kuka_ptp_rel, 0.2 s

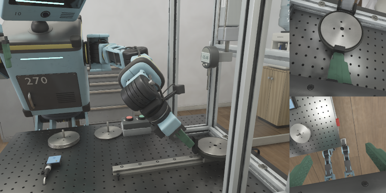R joints 146 29 -87 102 -62 100 -103, 431 -102 1131, 0 0 -100, 0 -100 0, 110. L joints 117 27 -100 42 58 -94 -74, 679 466 920, 0 66 -75, 100 0 0, 0. Torso joints 392. Camera 1193 234 1225, -94 20 -29, 21 98 -2

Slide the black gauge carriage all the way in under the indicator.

R: PTP_REL {A1 -0.01, A2 0.27, A3 0.03, A4 0.20, A5 0.00, A6 -0.01, A7 -0.06}
L: PTP_REL {A1 0.71, A2 -0.97, A3 0.48, A4 1.09, A5 0.11, A6 -2.21, A7 1.26}
L: GRIP(40.0)
